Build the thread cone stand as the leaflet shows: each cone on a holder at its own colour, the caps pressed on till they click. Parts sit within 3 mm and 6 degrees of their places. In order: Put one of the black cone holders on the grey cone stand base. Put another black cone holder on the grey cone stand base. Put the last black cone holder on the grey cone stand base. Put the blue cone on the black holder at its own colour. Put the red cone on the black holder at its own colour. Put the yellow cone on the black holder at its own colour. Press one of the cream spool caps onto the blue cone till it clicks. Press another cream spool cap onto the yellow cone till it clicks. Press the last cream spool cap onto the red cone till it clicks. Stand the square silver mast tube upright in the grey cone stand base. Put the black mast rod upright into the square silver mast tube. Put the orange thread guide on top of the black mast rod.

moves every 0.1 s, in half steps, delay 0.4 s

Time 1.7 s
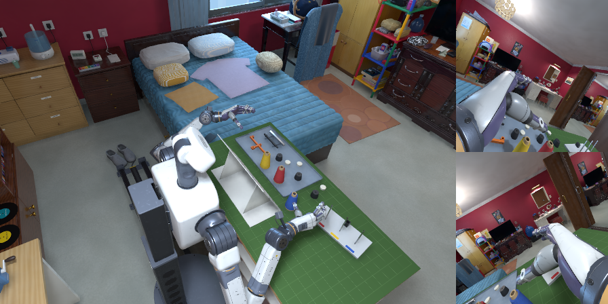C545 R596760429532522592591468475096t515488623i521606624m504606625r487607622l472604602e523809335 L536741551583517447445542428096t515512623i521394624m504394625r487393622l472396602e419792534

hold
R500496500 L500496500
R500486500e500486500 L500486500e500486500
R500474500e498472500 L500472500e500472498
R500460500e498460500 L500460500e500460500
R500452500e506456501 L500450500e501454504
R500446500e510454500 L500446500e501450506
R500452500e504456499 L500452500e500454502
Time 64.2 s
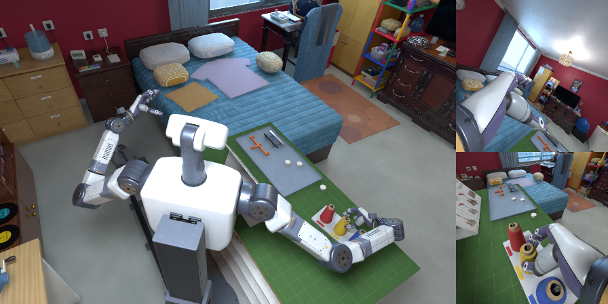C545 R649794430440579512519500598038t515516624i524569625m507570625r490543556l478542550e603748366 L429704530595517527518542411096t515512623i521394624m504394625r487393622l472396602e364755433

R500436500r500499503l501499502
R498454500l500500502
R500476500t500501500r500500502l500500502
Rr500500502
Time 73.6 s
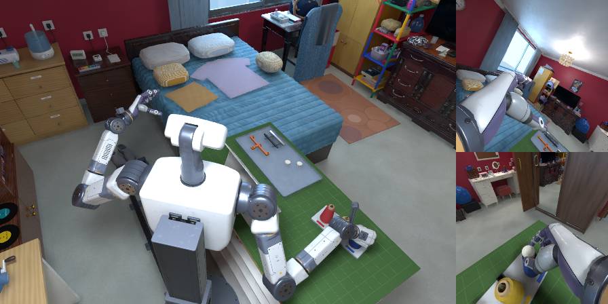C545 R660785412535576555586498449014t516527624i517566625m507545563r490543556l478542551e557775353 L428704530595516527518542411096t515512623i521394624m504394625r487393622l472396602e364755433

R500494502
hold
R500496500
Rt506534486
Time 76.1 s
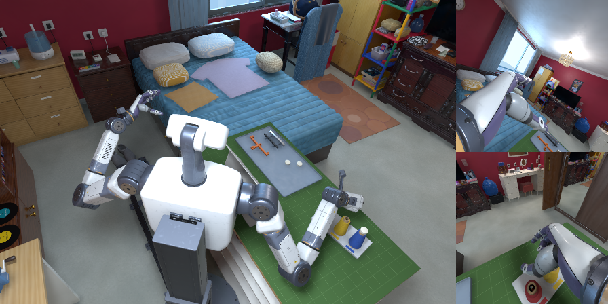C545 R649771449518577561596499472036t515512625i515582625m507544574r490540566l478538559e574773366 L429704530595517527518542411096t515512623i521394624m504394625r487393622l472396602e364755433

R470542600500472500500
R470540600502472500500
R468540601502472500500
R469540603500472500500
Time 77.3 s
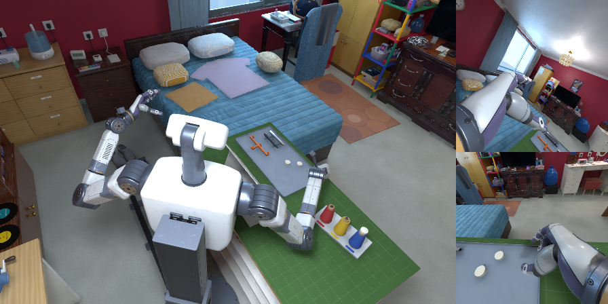C545 R629795512480577561595500531036t515512625i515582625m507544574r490540566l478539559e583771399 L429704530595517527518542411096t515512623i521394624m504394625r487393622l472396602e364755433

R482534550
R490522524
hold
hold
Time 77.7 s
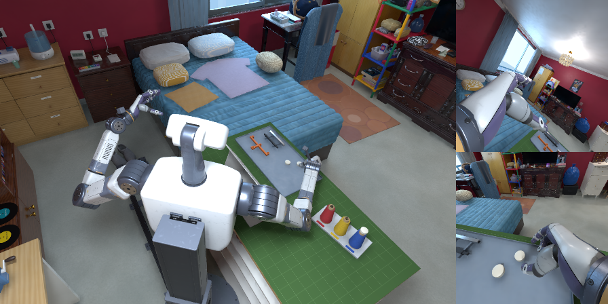C545 R622804533470577556588500547036t515512625i515582625m507544574r490540566l478539559e583766417 L429704530595517527518542411096t515512623i521394624m504394625r487393622l472396602e364755433

hold
hold
R500514502t500505500i500495500
R500526502
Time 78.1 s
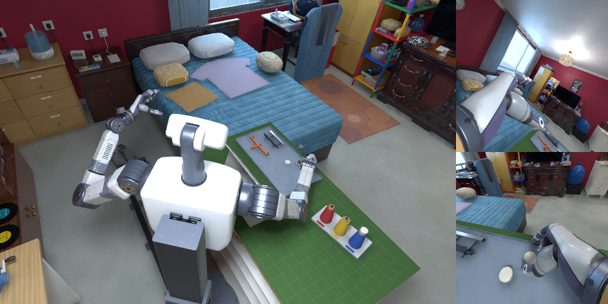C545 R620808540469577556588500548036t515512625i515582625m507544574r490540566l478539559e581765424 L429704530595517527518542411096t515512623i521394624m504394625r487393622l472396602e364755433

R500532500i500495500
R500526500t500504500i500495500
R500518500t500504500i500495500
R500510500t500504500i500495500
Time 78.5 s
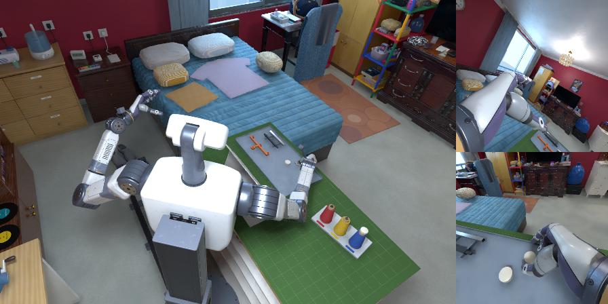C545 R620809539469577556588500548034t515513625i515581625m507544574r490540566l478539559e581765425 L429704530595517527518542411096t515512623i521394624m504394625r487393622l472396602e364755433

Rt500505500i500495500
Rt500505500i500495500
Rt500505500i500495500
Rt500505500i500495500
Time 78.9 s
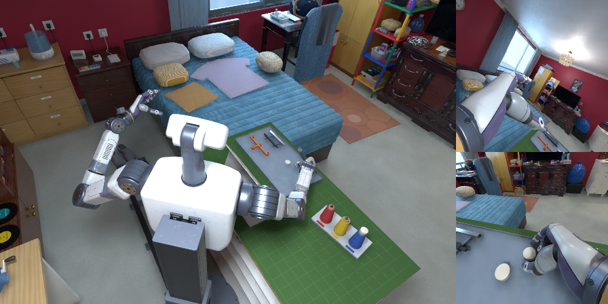C545 R620815540469577556588500548025t515518625i515574625m507544574r490540566l478539559e580764426 L429704530595517527518542411096t515512623i521394624m504394625r487393622l472396602e364755433

Rt499501500i500499500
Rt500508498i501492498m500500499r500500499
Rt500515496i502486496m500500497r500500497l501501498
Rt500510498i501491498l501501497
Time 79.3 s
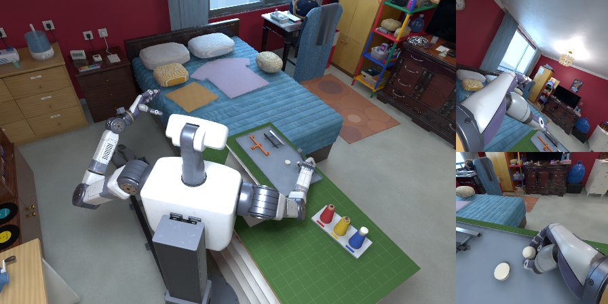C545 R620815539469577556588500548018t516523625i515568625m507544574r490540566l478539559e580764426 L429704530595517527518542411096t515512623i521394624m504394625r487393622l472396602e364755433

Rt500509498m500500497r500500497
R510490486m500500497r500500497l501500498
R524470461500502502500m500500497r500500497l501500498
R542456434500506502500m500500497r500500497l500500498
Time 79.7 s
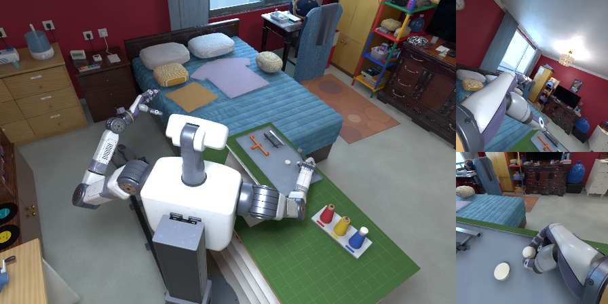C545 R620815539469577556588500548015t516525624i515567625m507544572r490541564l479539558e580764426 L429704530595517527518542411096t515512623i521394624m504394625r487393622l472396602e364755433

R548456415502512500500i501490497m500500497r500500497l500500498
R553460406502516500500t501511497i502488496m500500497l500500498
R557464403500520500500t501514497i502486496m500500497r500501497l500501498
R555466405500522500500t501516496i502485496m500500497l500501498
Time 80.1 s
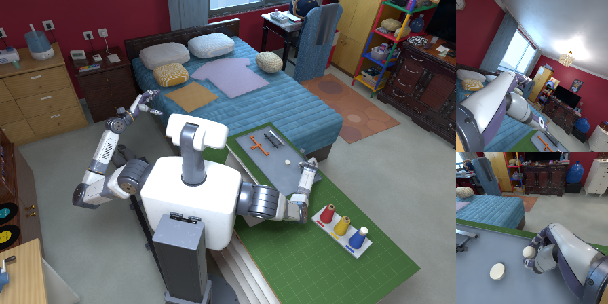C545 R623812535470577556588500547016t515525624i515567625m507544568r490540561l479540555e581765422 L429704531595517526518542411096t515512623i521394624m504394625r487393622l472396602e364755433

R553468404500522500500t501518495i502484495m500501498
R548468401500522500500t502520494i503481494r500501499l500501499
R543466397500522500500
R537466394500522500500r499501499e498498419
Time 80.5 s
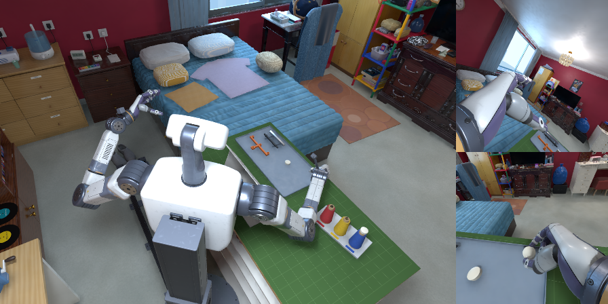C545 R635803515477577560593500536016t515525624i515566625m507544565r490541558l479540552e586769404 L429704530595517526518542411096t515512623i521394624m504394625r487393622l472396602e364755433

R530466391500522500500r499501499
R522468391498522502500
R514468392500522502500
R508468391500522500500
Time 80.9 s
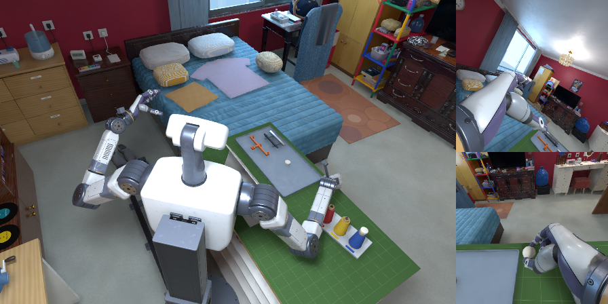C545 R644796494487577563598500520015t515526624i515566625m507545563r490542557l478541551e586770388 L429704530595517526518542411096t515512623i521394624m504394625r487393622l472396602e364755433

R504470390500522500500
R499470389498522500500e461496427
R495470389498520500500e460494430
R493472390500520500500e454494431
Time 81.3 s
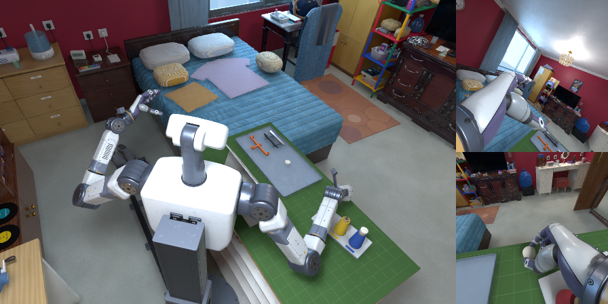C545 R649789471497576565600500504015t516526624i515566625m507545563r490543556l478541551e583770372 L429704530595517526518542411096t515512623i521394624m504394625r487393622l472396602e364755433

R492476392500518502500
R493484402500514502500
R495494424
R498502454
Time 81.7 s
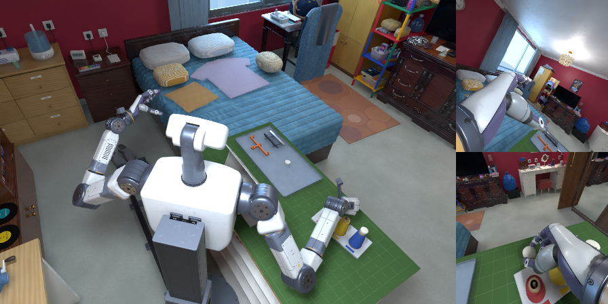C545 R649782448508577564599500489015t516526624i515566625m507545563r490543556l478541551e574770357 L429704530595517526518542411096t515512623i521394624m504394625r487393622l472396602e364755433

R501504480t500513497i502487497m500500499
Rt500507498i502492498
hold
R500500500
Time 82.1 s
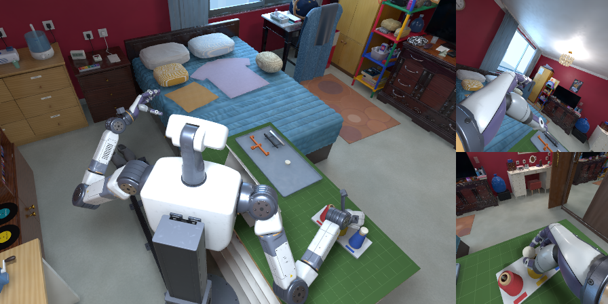C545 R648779430512577563598500481015t516526624i515566625m507545563r490543556l478541551e565768345 L429704530595517527518542411096t515512623i521394624m504394625r487393622l472396602e364755433

Rt501511498i501490498m500500501
R498506500500500498500t501516496i501486496
R498512502t502517496i502485496
R498516502i502484495
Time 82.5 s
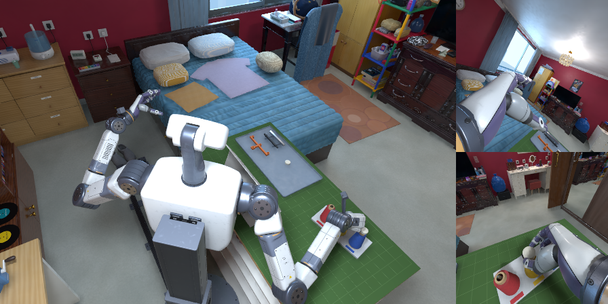C545 R648780428512577563598500481016t515524624i516567625m507545562r490543556l478541551e563767343 L429704530595517527518542411096t515512623i521394624m504394625r487393622l472396602e364755433

R500518502t501516496
R500522500
R500522500e492502499
R500522498e491500497
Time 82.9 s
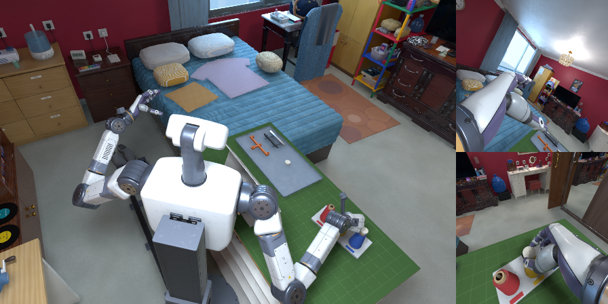C545 R648781428513577563598499481015t515525624i515567625m507545563r490543556l478541551e562768344 L429704530595517527518542411096t515512623i521394624m504394625r487393622l472396602e364755433

R500524498t501518496i503482495e492502499
R500522500t501522494i504479493e494504501
Rt500525492i504476491e496504501
Rt499528490i504472489
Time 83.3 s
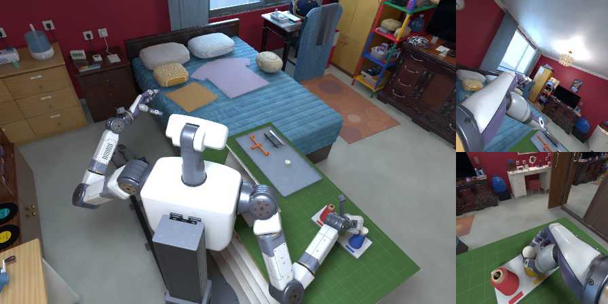C545 R648784429513576563598499481015t516525624i515566625m507545563r490543556l478541551e561768344 L429704530595517527518542411096t515512623i521394624m504394625r487393622l472396602e364755433

Rt499531489i504469487
Rt500534486i505466484
R500512502
R501504504
R501498504i504466485
R501496504
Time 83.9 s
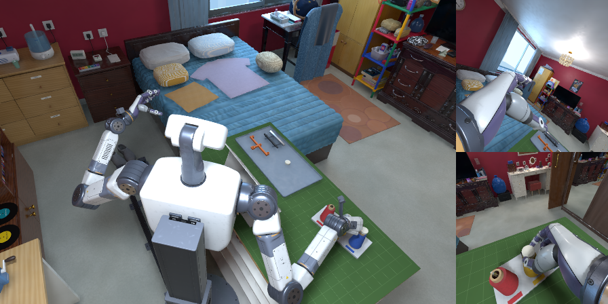C545 R647785428513576564598499481014t518526624i517566625m507545563r490543556l478541551e560768344 L429704530595516527518542411096t515512623i521394624m504394625r487393622l472396602e364755433

R500496502500500500500
hold
hold
Rt501518495i502481494
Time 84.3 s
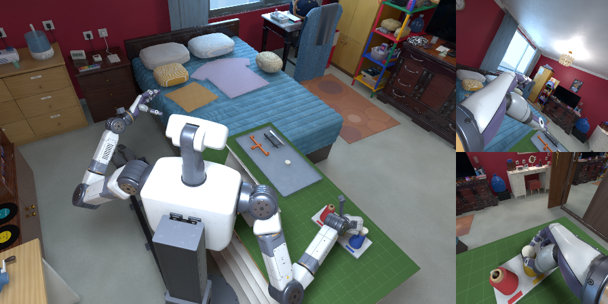C545 R647785428513577563598499481014t516527624i516566625m507545563r490543556l478541551e561768344 L429704530595517527518542411096t515512623i521394624m504394625r487393622l472396602e364755433

R500500502t501500500i500499500
Rt500498500i500502500
R500500500t500496500i501504500
R500496500t500490500i501510500m500499503r500499502l500499502
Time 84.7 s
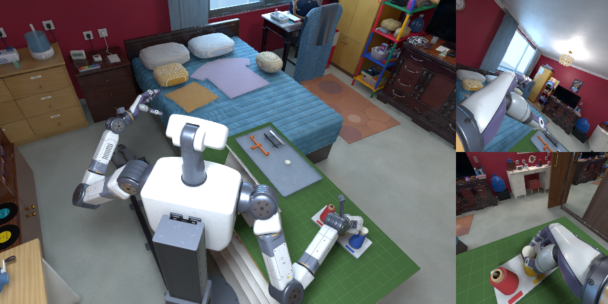C545 R647785428513577563598500481014t515527624i516567625m507545563r490543556l478541551e561768344 L429704530595517527518542411096t515512623i521394624m504394625r487393622l472396602e364755433

R499490504t500485500i500516500m500499506r501497503l501497503
R490470524t500490500i499510500r500498506l501498505
R482448550500496500500i499504500m499500506r500499504l500499503
R472440574500490500500m499500505r500500503l500500502e550498530
R466448589500482500500t500501500i500499500m500500504r500500502l500500502
